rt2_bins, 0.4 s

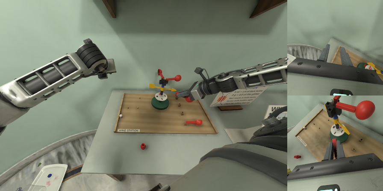R 384 -392 186, 65 30 -70, 41 -91 -1, 11. L 590 -51 300, 75 -13 -65, -17 -98 0, 35. Base. Head -26 43. Camera 115 -36 545, 66 -32 -68, -43 -90 0

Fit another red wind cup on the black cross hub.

0 142 147 155 128 129 74 255 128 128 128 128 128 128 174 128 128 128 128 128
